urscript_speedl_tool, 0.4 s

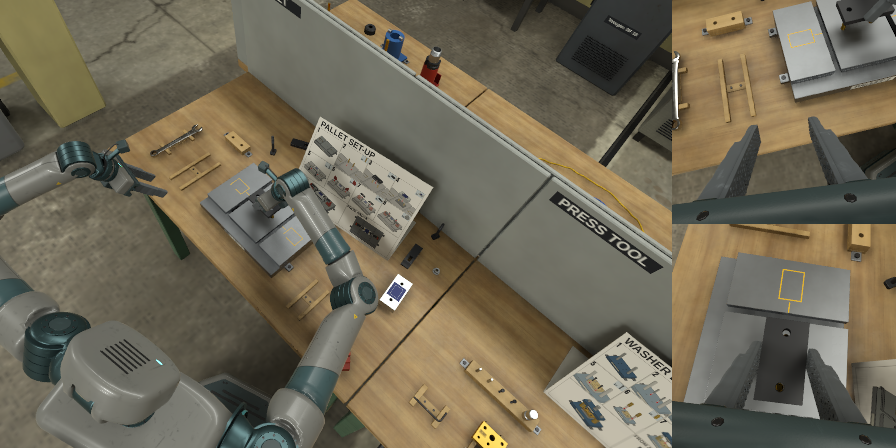R -113 1133 729, -36 87 35, 70 0 72, 56. L -426 1056 713, 41 85 34, 65 0 -76, 60. Base. Camera 1239, 9 86 50, 99 -10 0

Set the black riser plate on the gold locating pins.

speedl(in_tool([-0.016, 0.002, 0.024, -0.01, 0.02, 0.02]), a=5) # right
rq_move(164) # right
speedl(in_tool([0.000, 0.000, 0.000, 0.00, 0.00, 0.00]), a=5) # left
rq_move(136) # left
set_base([0.000, 0.000, 0.000])
